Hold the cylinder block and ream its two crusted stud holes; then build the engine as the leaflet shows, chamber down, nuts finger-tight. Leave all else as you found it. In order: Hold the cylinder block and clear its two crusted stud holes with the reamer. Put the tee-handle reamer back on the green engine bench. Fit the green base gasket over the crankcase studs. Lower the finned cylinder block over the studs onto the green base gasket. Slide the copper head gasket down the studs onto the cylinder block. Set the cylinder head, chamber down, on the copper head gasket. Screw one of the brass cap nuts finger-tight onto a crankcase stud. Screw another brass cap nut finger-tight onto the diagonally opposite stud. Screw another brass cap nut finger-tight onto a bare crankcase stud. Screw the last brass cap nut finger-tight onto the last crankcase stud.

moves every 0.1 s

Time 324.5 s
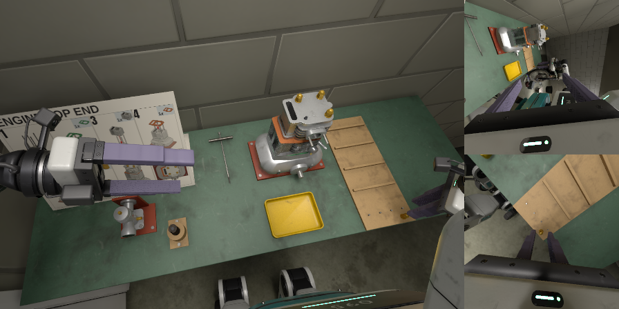C564 R627661287500600499557500582032e676588232 L482595287593534512534406506110e402582206

R509528493501488500500e501504487
R506516496500494500500
R502505499500498500500
hold
hold
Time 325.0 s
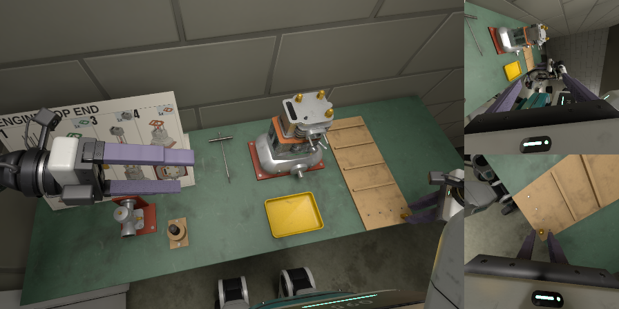C564 R629667286500600500550500587032e676589229 L482595287593534512534406506110e402582206

R500505500500499500500
R500511500
R500516499500499500500
R500517499
R500510500
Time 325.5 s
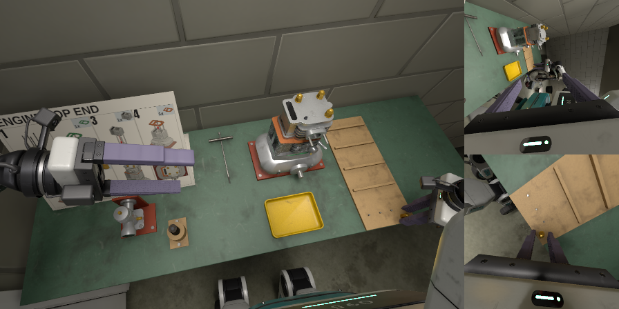C564 R629673286500600500548500587032e676589230 L482595287593534512534406506110e402582206

R500503500
hold
hold
R500503500500500501468
R499504501
hold
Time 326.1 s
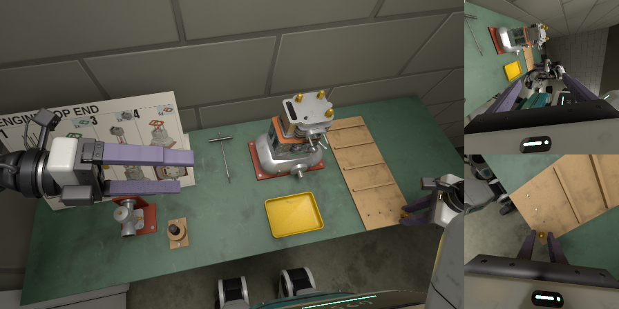C564 R629673286500600501548499587032e676589230 L482594286593534512534406506110e402582206

hold
hold
hold
hold
hold
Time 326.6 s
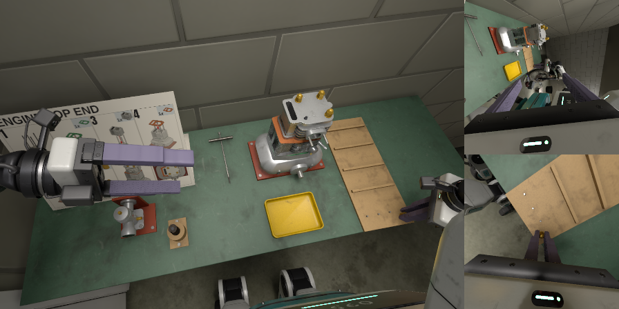C564 R629673286500600501548499587013e676589230 L482595287593534512534406506110e402582206

R500493498
R500481499499499500500
R496466502500493500500
R491457504500487500500
R487454507499483500500
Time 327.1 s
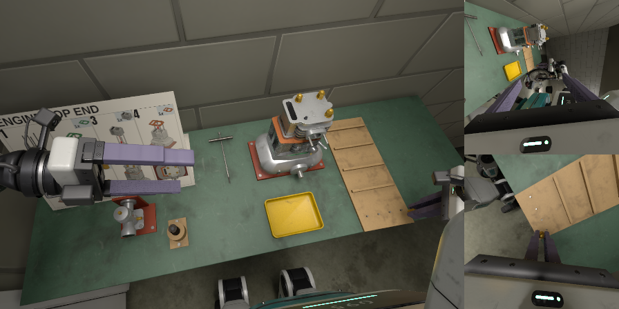C564 R627660287500600501540499592013e676588230 L482594287593534512534406506110e402582206

R484454508499482500500
R482454508500481500500
R482454509500481500500
R481455510499482500500
R480457510499482500500
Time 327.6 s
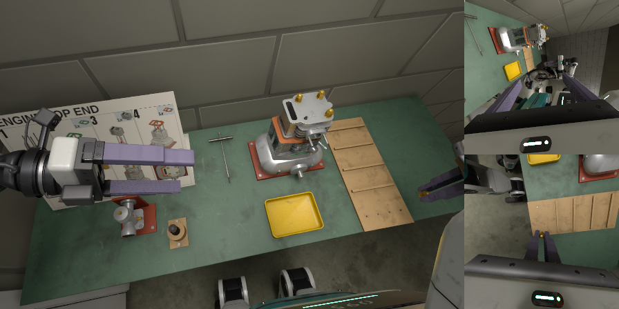C564 R618635292500600500506500600013e674581244 L482594287593534512534406506110e402582206

R479458510500482500500
R477458511500482500500
R474461513500482500500e482471530
R470465515500482501500
R467469516500482501500
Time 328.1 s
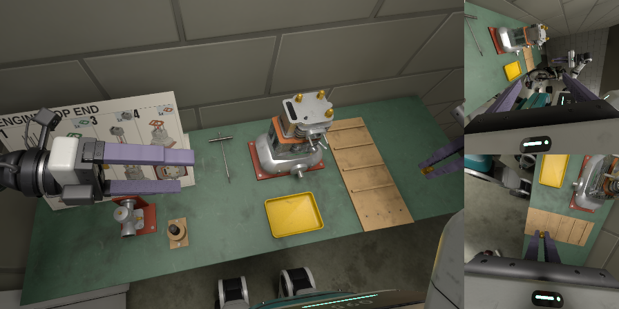C564 R604614298500600500472500596013e666566260 L482595287593534512534406506110e402582206

R464473517500482500500
R461479519500482500500
R459484521501482501500
R458490521501482501500e465483526
R457495521501482501500e462485525
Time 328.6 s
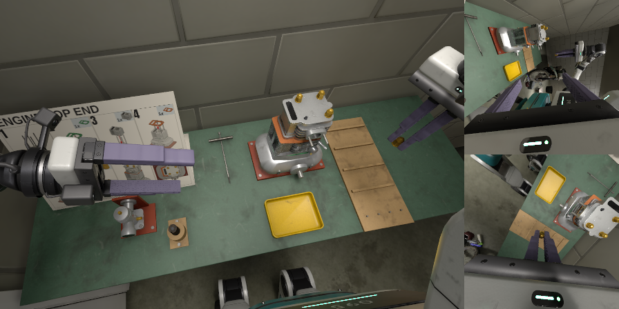C564 R583603309500600499441501581013e648555277 L482595287593534512534406506110e402582206

R456498521501482500500
R455499522501482501500
R456498522500482501500
R457497522500483500500
R457493521501482500500
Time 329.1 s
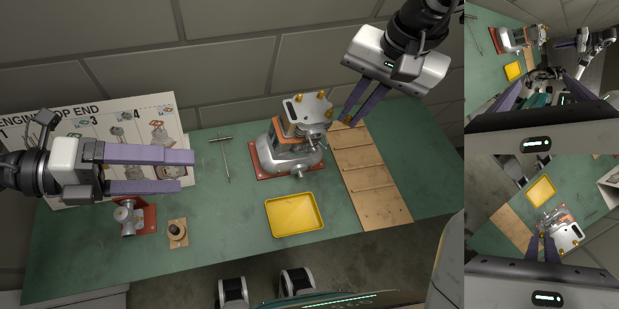C564 R559601321500600498417501556013e624552290 L482595287593534512534406506110e402582206

R459492520501482501500
R468504516501485501500
R480517510501488501500e484506505
R491521505501493501500
R498517502501494500500
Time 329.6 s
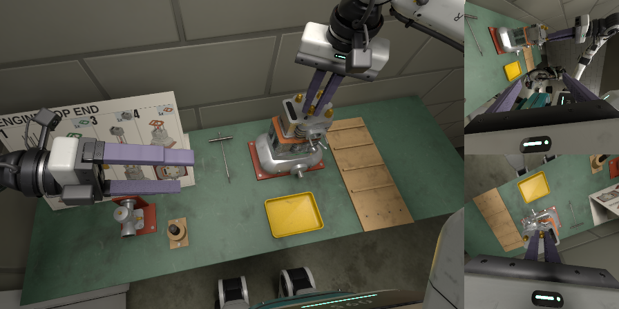C564 R544605328500600499406500533013e610553295 L482595287593534512534406506110e402582206

R500509501500477500500
R501503500500456500500
R501500500500447500500
R500500500500449500500
R500500500500468500500
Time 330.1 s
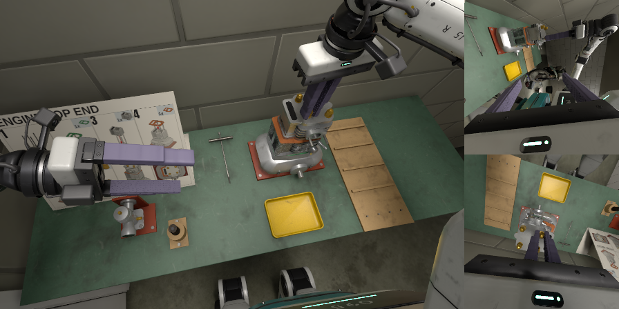C564 R544608329500600500407500462013e610558297 L482594287593534512534406506110e402582206

R500500500500488500500
hold
R500500500
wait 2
R500501500
R500503500
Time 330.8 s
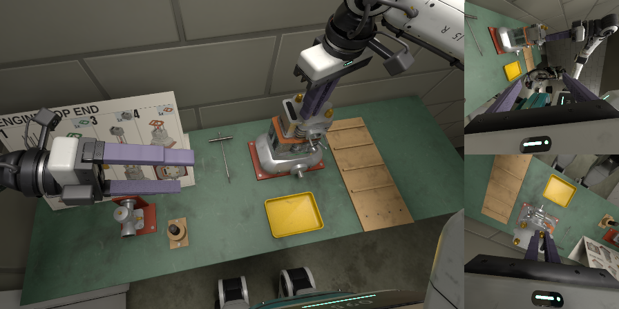C564 R544608329500600500412500452013e610558297 L482595287593534512534406506110e402582206

R500505500
R500505500e502499499
R500504500
R500502500
R500502500500504500500
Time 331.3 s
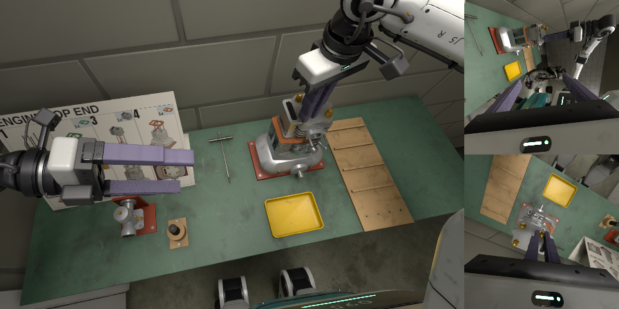C564 R544610329500600500412500453013e610558297 L482595287593534512534406506110e402582206

R500502500500522500500
R500502500500541500500
R500502500500550500500
R500502501500552500500
R500502501500552500500e501492497
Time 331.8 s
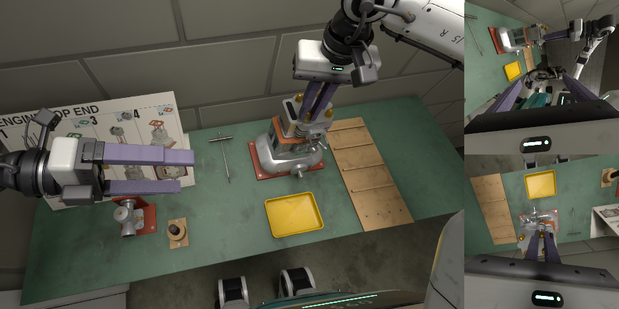C564 R544610329500600500402500520013e611557296 L482595287593534512534406506110e402582206

R500502501500552500500
R500502501500552499500
R500502501500552499500
R500502501500553499500
R500502501500553500500e499490496
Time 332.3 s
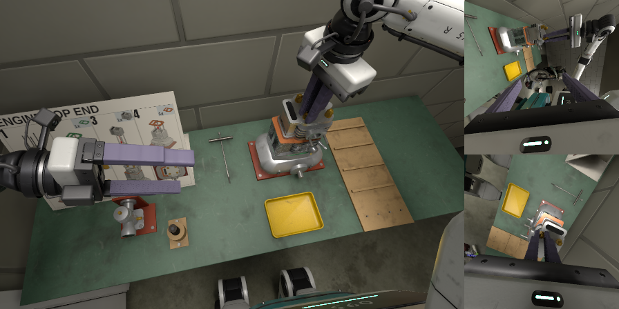C564 R544610329500600500462500592013e610553295 L482595287593534512534406506110e402582206

R500502501500552500500
R500502501500552499500
R500502501500552499500
R500502501500552499500
R500502501500552499500
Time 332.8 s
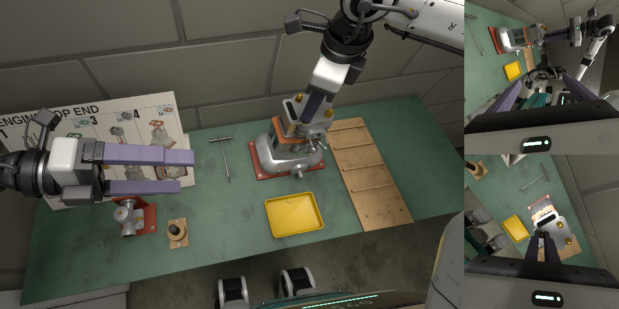C564 R544610329500600500554500584013e610548293 L482595287593534512534406506110e402582206

R500502501500552499500e497489494
R500502501500553499500
R500502501500553499500
R501502501500552499500
R501502501500552499500
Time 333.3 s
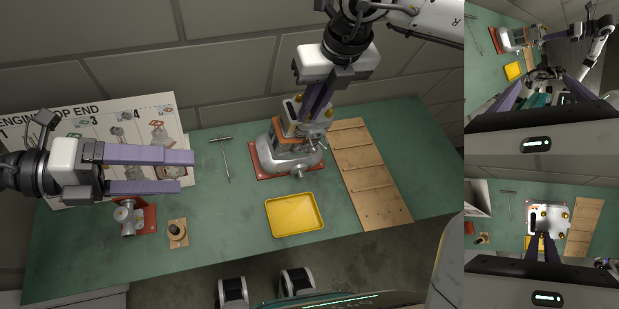C564 R544610329500600500600500502013e608543290 L482594287593534512534406506110e402582206

R501502501500552499500
R501502501500552499500e494488492
R501502501500552499500
R501502501500552499500
R501502501500553499500
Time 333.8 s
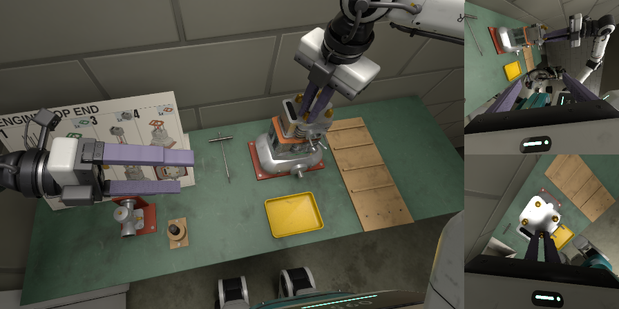C564 R544610329499600500559500419013e606537286 L482594287593534512534406506110e402582206

R501502501500553499500
R501502501500552499500
R501502501500548499500
R501502501499531499500
hold
